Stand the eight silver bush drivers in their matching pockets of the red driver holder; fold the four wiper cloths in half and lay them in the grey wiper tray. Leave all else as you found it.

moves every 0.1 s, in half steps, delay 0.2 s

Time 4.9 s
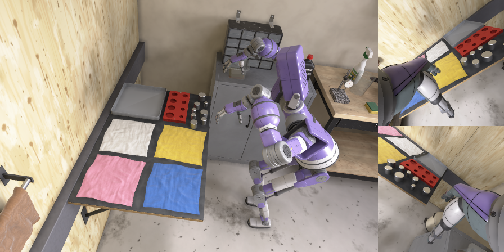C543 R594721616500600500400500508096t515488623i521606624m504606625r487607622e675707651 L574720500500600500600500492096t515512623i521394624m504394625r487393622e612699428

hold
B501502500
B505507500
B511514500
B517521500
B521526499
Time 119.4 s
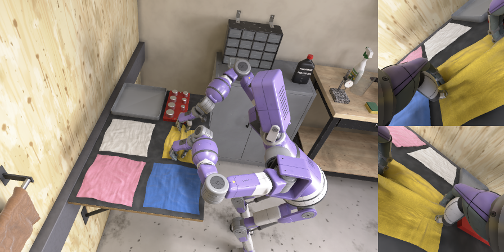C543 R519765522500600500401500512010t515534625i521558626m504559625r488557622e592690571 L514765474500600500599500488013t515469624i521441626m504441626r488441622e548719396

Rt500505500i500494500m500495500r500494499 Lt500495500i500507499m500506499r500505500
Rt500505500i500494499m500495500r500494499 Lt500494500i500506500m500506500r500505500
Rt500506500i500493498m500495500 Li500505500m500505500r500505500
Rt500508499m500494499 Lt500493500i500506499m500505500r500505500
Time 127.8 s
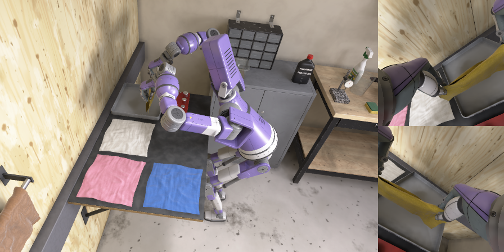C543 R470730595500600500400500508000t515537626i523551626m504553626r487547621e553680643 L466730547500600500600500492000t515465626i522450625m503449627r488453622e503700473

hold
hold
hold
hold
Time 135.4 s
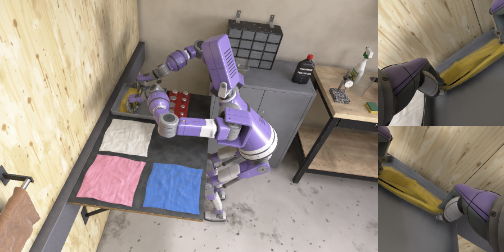C543 R445763607475597503404475509010t515535624i522558627m504561625r487562623e540703647 L440763559474597502596526491010t515467625i522443627m504441626r487439623e498720483

Rt500497500i500504499
Li500499500
hold
hold
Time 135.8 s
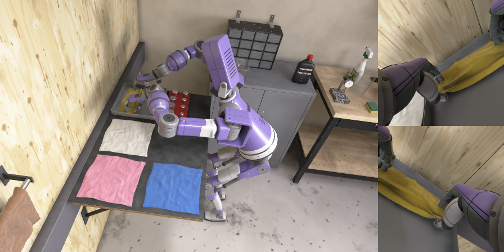C543 R445763607475597503404475509037t515521624i521573626m504573626r488573622e540703647 L440763559474597502596526491036t515479624i521428625m504428625r488427621e498720483

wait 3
R504500500 L504500500
R510500499 L510500501
R516500499 L516500499
R522502499 L522502497
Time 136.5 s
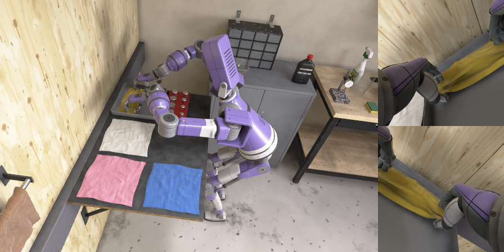C543 R446763607475597503404475509037t515521625i521572626m504573626r488573622e541703648 L441763559474597502596526491036t515479624i521427626m504428625r488427621e498720482

R526502498 L526502498500502500500
R530502496 L530500498
R534500496 L534500498
R538500498 L538500496e503492488
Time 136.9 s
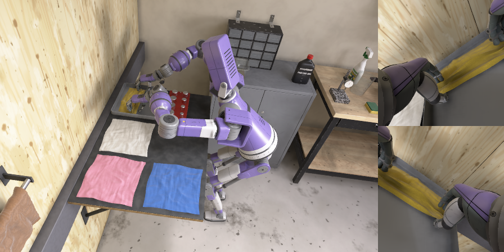C543 R451763607475597503404474509037t515521625i521572626m504573626r488573622e544703650 L446763559474597503596526490036t515479624i521427626m504428625r488427621e498720480

R540498496498500502500e527514520 L540498496
R540494496498500500500 L540494496
R538488498500500494500 L538488498500500496500
R532476498500500492500 L532476498500500492500
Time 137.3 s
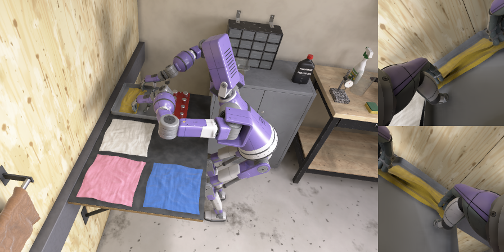C543 R460762606474597502404474510037t515521625i521573626m504573626r488573622e549705654 L455762558474597503596526490036t515479624i521428626m504428625r488427621e498719478

R526466496499500490500 L524466497499500488500
R522458497499500488500 L520458497499500488500
R516458499499500486500 L516458499499500488500
R510464499499500486500 L512462499499500486500e502472504
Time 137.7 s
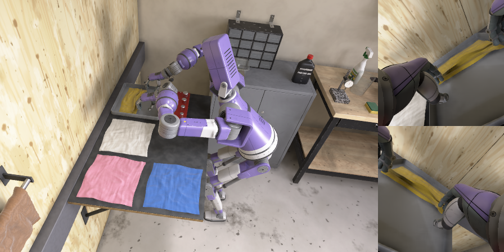C543 R466756606481598502402481510037t515521625i521573626m504573626r488573622e553702655 L461756558481598503598520490036t515479624i521428626m504428625r488427621e499716478

R506470500499500486500 L508470498497500486500
R506472500499500486500 L506472500497500486500
R504476500499500488500 L504476500499500488500
R502476498499500490500 L502476500499500490500
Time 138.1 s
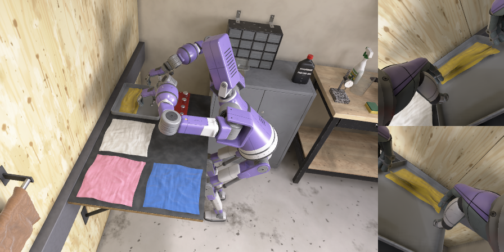C543 R468749606491600501401491510037t515521625i521573626m504573626r488573622e554697653 L463749557490600501599510490036t515479624i521428626m504428625r488427621e499711479

R502480500499500490500 L502482500499500490500
R502484500498500492500 L502484500500500492500
R500490500500500494500 L500488500500500494500
R500492500500500496500 L498492500498500496500
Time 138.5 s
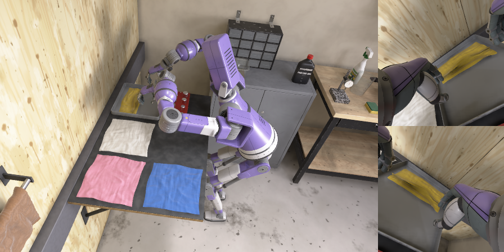C543 R469745605498600500401498510037t515521625i521573626m504573626r488573622e553694652 L464745558498600501599502490036t515479624i521428626m504428625r488427621e499709480

L500496500
R500498500500500498500
L500500500
hold
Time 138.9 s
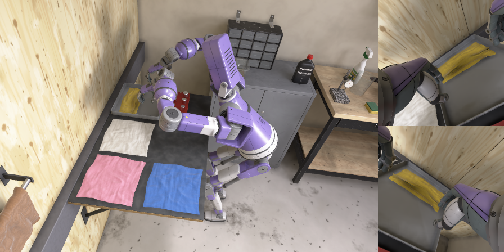C543 R469744605500600500400500510037t515521625i521573626m504573626r488573622e553694651 L464744557500600500599500490036t515479624i521428626m504428625r488427621e499708480

hold
B500502500
B500506500
B500511500
B500515500
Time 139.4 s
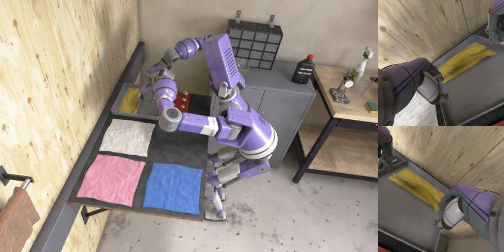C543 R469744605500600500400500510037t515521625i521573626m504573626r488573622e552693650 L464744557499600500599501490036t515479624i521428626m504428625r488427621e499708480

B500519500
B500523500
B500527500
B500530501
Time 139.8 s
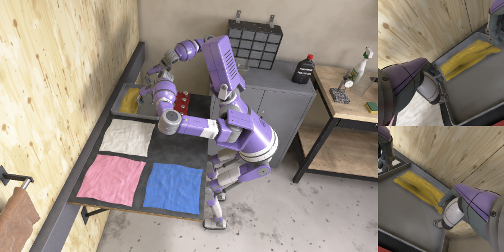C543 R468744598500600500400500510037t515521625i521573626m504573626r488573622e552693642 L464744551499600500599501490036t515479624i521428626m504428625r488427621e499708472

B500532501
B500534500
B500536500
B500538500
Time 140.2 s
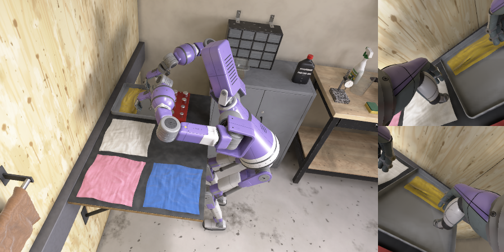C543 R467744585500600500400500510037t515521625i521573626m504573626r488573622e550693629 L462744537499600500599501490036t515479624i521428626m504428625r488427621e498708459

B500539501
B500539500
B500539500
B500539500
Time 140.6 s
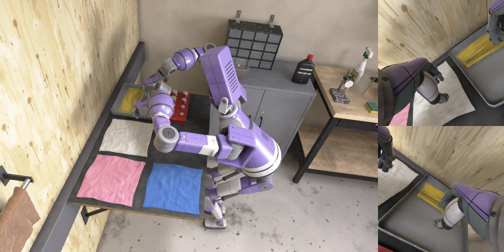C543 R466744569500600500400500510037t515521625i521573626m504573626r488573622e549693613 L461744521499600500599501490036t515479624i521428626m504428625r488427621e496708442

B500537501
B500536501
B500534500
B500531500
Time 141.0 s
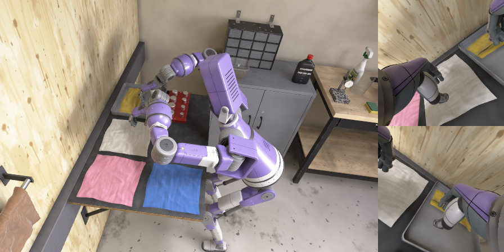C543 R464744553500600500400500510037t515521625i521573626m504573626r488573622e547693597 L460744505499600500600501490036t515479624i521428626m504428625r488427621e495708426

B500529500
B500526500
B500522500
B500518500
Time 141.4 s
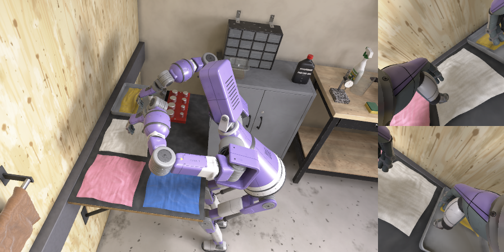C543 R463744540500600500400500510037t515521625i521573626m504573626r488573622e547693584 L459744492499600500600501490036t515479624i521428626m504428625r488427621e494708414

B500514501
B500510500
B500506500
hold
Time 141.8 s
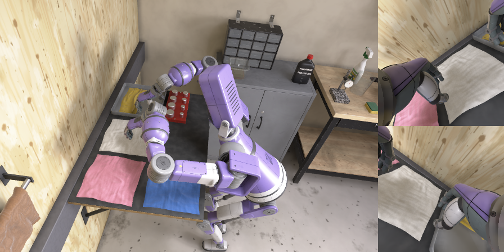C543 R463744532500600500400500509037t515521625i521573626m504573626r488573622e546693578 L458744484499600500600501490036t515479624i521428626m504428625r488427621e494708407

hold
hold
R492504500t500496500i500504500m500504500r500504500 L492504500t500505501i500495500m500495500r500494500
R482508497t500492500i500508500m500508500r500508500 L482508497t500508501i500492500m500492500r500492500
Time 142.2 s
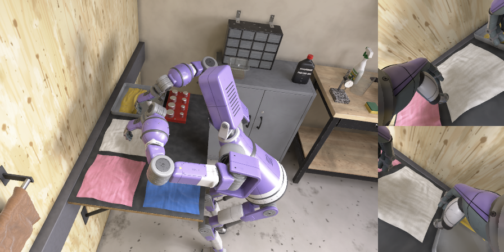C543 R463744532500600500400500510037t515521625i521573626m504573626r488573622e546693577 L458744484499600500600501490036t515479624i521428626m504428625r488427621e494708407

R470514496t500493500 L470514496t500507500
R462518496 L462518496
R458524496 L458524496
R458530496 L458530494
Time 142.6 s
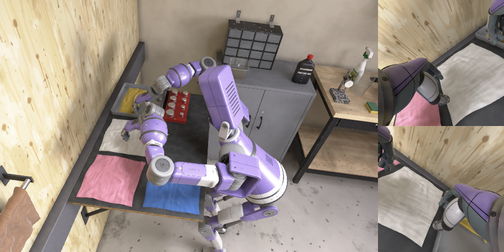C543 R459745531500600500400500510049t515515625i521579626m504579626r488580622e543693576 L455745483499600500600501490049t515485625i521421626m504421625r488420621e494710407

R460536496500500502500 L462536494500498500500
R466538496 L466538496
R474538498 L474540498
R482540499 L482540499
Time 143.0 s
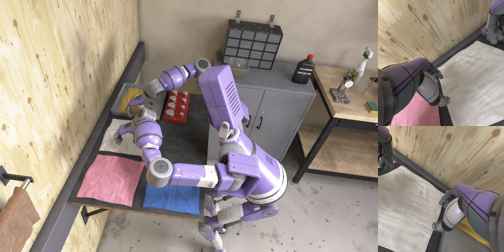C543 R450752530500600500400500509052t515514625i521580626m504581626r488581622e535694571 L445752482500600500600500491052t515487624i521420626m504420625r488419621e493715408

R488540499 L488538499e498516500
R492536498 L492536500e500510496
R496530500 L496530498
R498520500 L498520498
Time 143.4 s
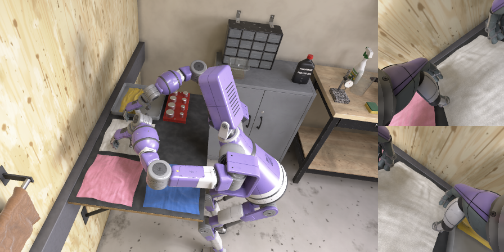C543 R446761530500600500400500510052t515514625i521580626m504581626r488581622e531697570 L442761482500600500600500491052t515487624i521420626m504420625r488419621e492719408

R500514500 L500514500
hold
R500500500
hold
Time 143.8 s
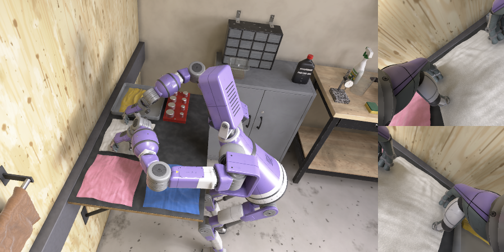C543 R446765530500600500400500510052t515514625i521580626m504581626r488581622e530698570 L441765482500600500600500491052t515487624i521420626m504420625r488419621e492720408

hold
R500502500 L500502500
R500504500
R500506500 L500504500
R500506500 L500506500
R500506500 L500506500
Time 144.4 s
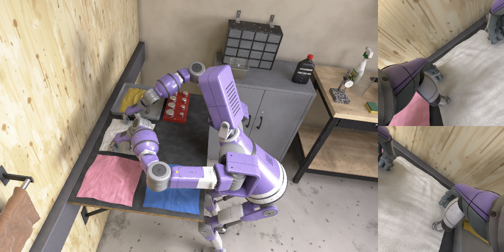C543 R446765530500600500400500510052t515514625i521580626m504581626r488581622e530698570 L441765482500600500600500491052t515487624i521420626m504420625r488419621e492720408

R500506500 L500504500
R500508500 L500506500
hold
hold
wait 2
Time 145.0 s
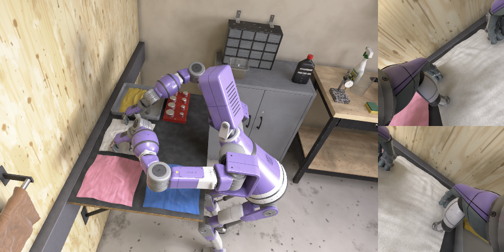C543 R445766530499600500400499510052t515513624i521580626m504580625r488581622e530699570 L441766482499600500600501491052t515487624i521420626m504420625r488419621e492721408

Rt501500500m501500500 L500506500500500500500
R500506500
L500506500500500500500t500500501
Rt501499500
Rt501505500i500495500m500495500r500495500 Lt500494500i500505499m500505500r500505500
Rt500505500 L500506500i500505500
Ri500495500r500495500 Li500505500m500505500
Ri500494500m500495500r500495500 L498504498i500504500m500505500r500504500
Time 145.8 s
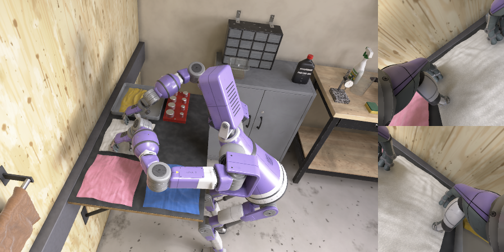C543 R446766530499600500400499510051t515514624i521579626m504579625r488579622e530699570 L441765482499600500600501491049t514486625i521422625m504421625r488422621e492721408

Rt501505500m500495500r500495500 Lt501495500i500505500m500505500r500504500
Ri500494500m500495500r500495500 Li500505500m500505500r500504500
Ri500494500m500495500r500495500 L498506500t500495500i500505500m500505500r500504500
Rt501506500i500494500m500495500r500495500 Li500505500m500505500r500504500
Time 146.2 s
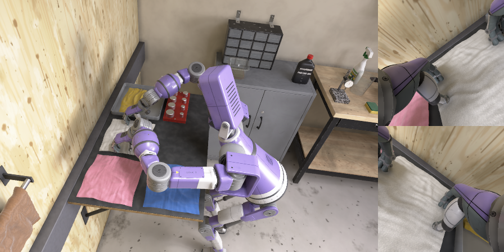C543 R446766529499600500400499509045t514514625i521573626m504575625r488572622e530699570 L442765482499600500600501491042t515484624i521428625m504426625r488427621e492721407

Ri500494500m500495500r500495500 Lt500494500i500505500m500505500r500504500
R500508502t501506500i500493500m500494500r500495500 Lt501493500i500505500m500505500r500504500
Rt501507500i500493500m500494500r500495500 L498504500t501498500i500505500m500506500r500504500
R500508502500500500500t501508499i500493499m500494499r500495500 Li500505500m500506500r500504500
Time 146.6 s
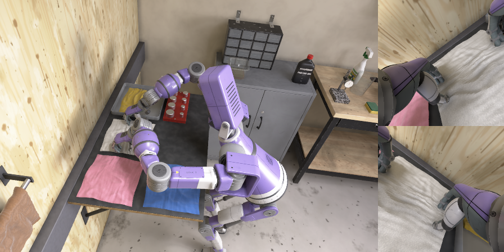C543 R446766529499600500400499509038t514516625i521566626m504571626r488566622e530699570 L442765482499600500600501491036t514483625i521434625m504430626r488432621e492721407

Rt500508499i500492499m500493499r500495500 Li500505500m500506499r500504500
R500506502t500504499i500492499m500494499r500494500 L498506500i500505500m500506499r500504500
Rm500495500r500494500 Li500505500m500506500r500504500
Ri500495500m500496500r500494500 Li500505500m500505500r500504500
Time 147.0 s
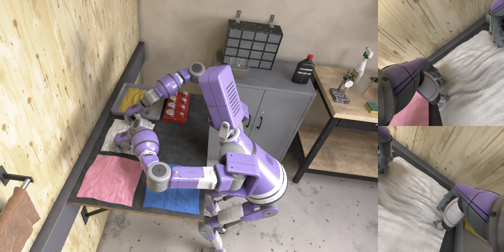C543 R446766529499600500400499509028t514518625i521558625m504564625r488560622e530699570 L441765482499600500600501491030t515483625i521440625m504436626r488437621e492721408

Ri500495500m500496500r500494500 Li500506500m500505500r500504500
Ri500494500m500495500r500494500 Li500506500m500506500r500504500
Ri500494499m500495500r500494500 Li500507499m500506499r500504500
R502508500i500494498m500495500r500495499 Li500508498m500506499r500504500
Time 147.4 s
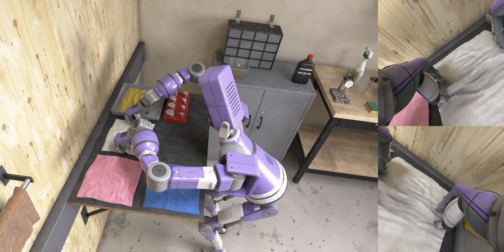C543 R445766529499600500400499509021t515520624i521553626m504559625r488553622e530699570 L441765482499600500600501491025t515483625i521444626m504442626r488441621e492721408

Rm500495500 Li500508498m500506500r500504500
Rm500497500 Lr500504500
Rt501509499i499499500m500498499 L500504500m500505500r500504500
R502508500t501514498i499496499m500497498 Lt500491499m500501499r500506500
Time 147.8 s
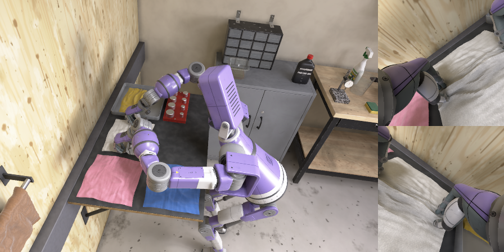C543 R445765529499600500400499509016t515520624i521547624m504556626r488547621e530699570 L441765482499600500600501491016t515482625i521452625m504449625r488446621e492721408

Rt501518497i499493498m500495498 Lt501485498i499503499m500503498
Rt501514497i499493497m500494498 Lt501480496i499507497m501504498
Rt501512497i499494497m500494498 Lt501481496i499507497m501505498
Rm500495499 L498504500t501487497m501505499
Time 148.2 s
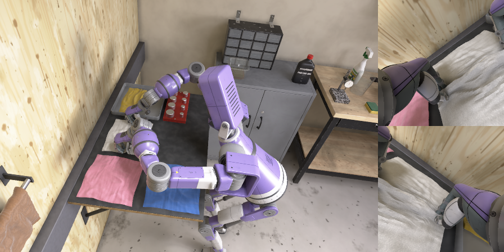C543 R445766529499600500400499509003t515531623i521545624m504553625r488547621e530699570 L442766482499600500600501491006t515474624i521455624m504451624r488452621e492721408

hold
Rt501512497 L498504500t501488497
R500506502 L498506500t501487497
hold
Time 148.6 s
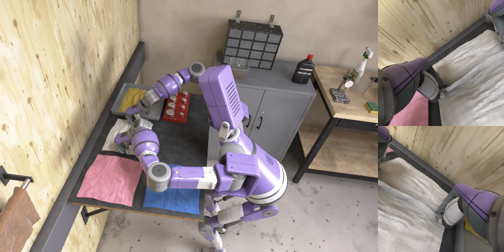C543 R446766529499600500400499509001t515532623i520546624m504550624r488547621e530699570 L442766482499600500600501491000t515469623i520455624m505456624r488453621e492721407

Rm501497499
hold
Li499507497
L496504500t501487496
R500502502500500498500 L494502500
R500498502 L494498500
R498492500 L496492500
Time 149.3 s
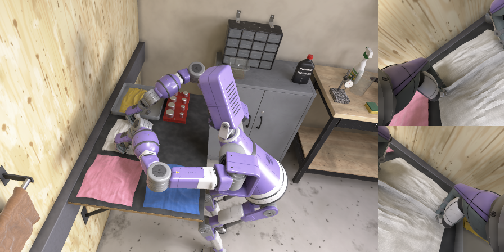C543 R446766530499600500400499509001t515532623i520546624m505550624r488547621e530699570 L441766482499600500600501491000t515468624i520455624m505456624r488453621e492721408

R498486500t501511497 L498486500
R500482500 L498482500
R500480502 L498480500
R500478502 L498478500
